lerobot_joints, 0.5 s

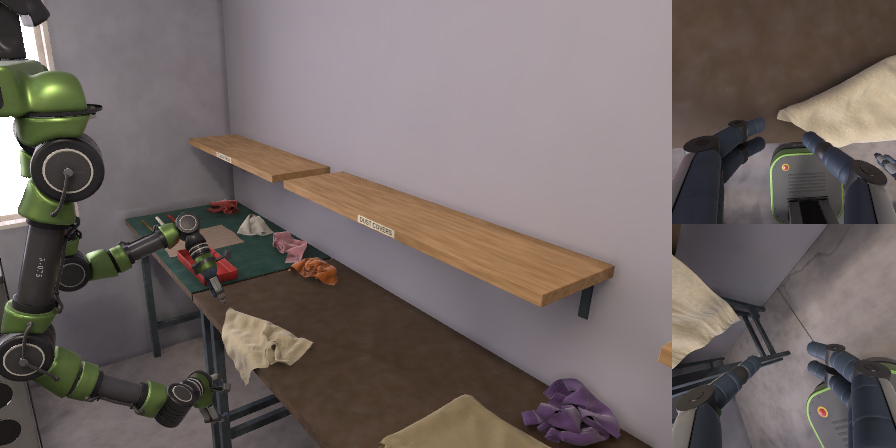R joints 9 -26 81 100 -52 40, 366 -126 677, 56 29 -78, -41 -72 -56, 50, tips 0 -34 146, 12 33 146, -12 33 147. L joints 0 -5 111 42 -94 83, 482 143 856, 29 -3 -95, -13 -99 0, 40, tips 0 29 145, 12 -28 146, -12 -28 147. Torso joints 648. Base. Camera -35 -1285 1607, 52 79 -33, 83 -55 0
{"right_j1.pos": 8.7, "right_j2.pos": -25.7, "right_j3.pos": 81.4, "right_j4.pos": 99.7, "right_j5.pos": -52.1, "right_j6.pos": 40.1, "right_grip.pos": 40, "right_thumb_x.pos": 0.0, "right_thumb_y.pos": -34.0, "right_thumb_z.pos": 145.7, "right_index_x.pos": 11.5, "right_index_y.pos": 32.9, "right_index_z.pos": 146.4, "right_middle_x.pos": -11.5, "right_middle_y.pos": 33.0, "right_middle_z.pos": 146.5, "left_j1.pos": 0.1, "left_j2.pos": -5.0, "left_j3.pos": 110.8, "left_j4.pos": 41.7, "left_j5.pos": -93.7, "left_j6.pos": 83.4, "left_grip.pos": 31, "left_thumb_x.pos": 0.0, "left_thumb_y.pos": 28.9, "left_thumb_z.pos": 145.4, "left_index_x.pos": 11.5, "left_index_y.pos": -27.8, "left_index_z.pos": 146.5, "left_middle_x.pos": -11.5, "left_middle_y.pos": -27.5, "left_middle_z.pos": 146.7, "t1.pos": 647.7, "forward.pos": 0.0, "left.pos": 0.0, "turn_left.pos": 0.0}

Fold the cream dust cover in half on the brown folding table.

{"right_j1.pos": 11.8, "right_j2.pos": -22.6, "right_j3.pos": 77.1, "right_j4.pos": 101.2, "right_j5.pos": -51.6, "right_j6.pos": 61.6, "right_grip.pos": 40, "right_thumb_x.pos": 0.0, "right_thumb_y.pos": -34.0, "right_thumb_z.pos": 145.0, "right_index_x.pos": 11.5, "right_index_y.pos": 33.5, "right_index_z.pos": 146.3, "right_middle_x.pos": -11.5, "right_middle_y.pos": 33.1, "right_middle_z.pos": 146.4, "left_j1.pos": 0.3, "left_j2.pos": -2.7, "left_j3.pos": 107.8, "left_j4.pos": 42.5, "left_j5.pos": -96.8, "left_j6.pos": 80.6, "left_grip.pos": 31, "left_thumb_x.pos": 0.0, "left_thumb_y.pos": 28.7, "left_thumb_z.pos": 145.0, "left_index_x.pos": 11.5, "left_index_y.pos": -27.5, "left_index_z.pos": 146.7, "left_middle_x.pos": -11.5, "left_middle_y.pos": -28.3, "left_middle_z.pos": 146.4, "t1.pos": 647.7, "forward.pos": -0.2, "left.pos": 0.0, "turn_left.pos": 0.0}
